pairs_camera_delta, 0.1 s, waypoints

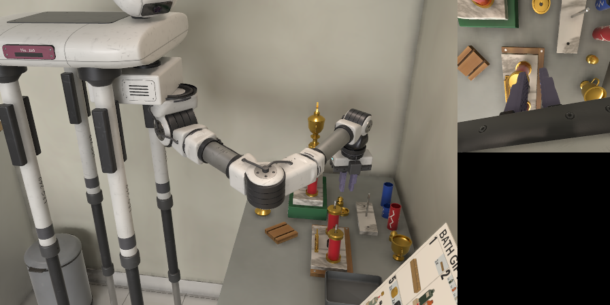R 359 104 1318, 1 84 54, 100 -5 5, 18. Base. Camera 856, -3 -90 -44

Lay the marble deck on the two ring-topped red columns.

position x=+72 y=-12 z=+61 rotation rx=+4.9 ry=-10.3 rz=-4.2 grip=+5 | base forward=+0 left=+0 turn_left=+0.0
